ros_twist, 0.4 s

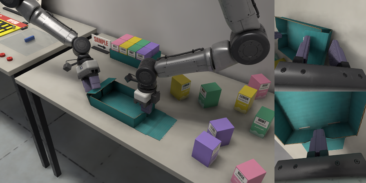R 13 -146 49, 0 0 -100, 100 1 0, 0. L -30 96 68, -34 -60 -73, -1 78 -63, 43. Base. Camera -612 -553 715, 64 46 -62, 59 -81 1

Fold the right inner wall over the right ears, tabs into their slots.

right_twist: {linear: {x: 0.000, y: 0.000, z: 0.000}, angular: {x: 0.00, y: 0.00, z: 0.00}}
right_gripper: {position: 0.000}
left_twist: {linear: {x: 0.000, y: -0.040, z: -0.026}, angular: {x: 0.34, y: 0.10, z: -0.07}}
left_gripper: {position: 0.036}
cmd_vel: {linear: {x: 0.000, y: 0.000}, angular: {z: 0.000}}
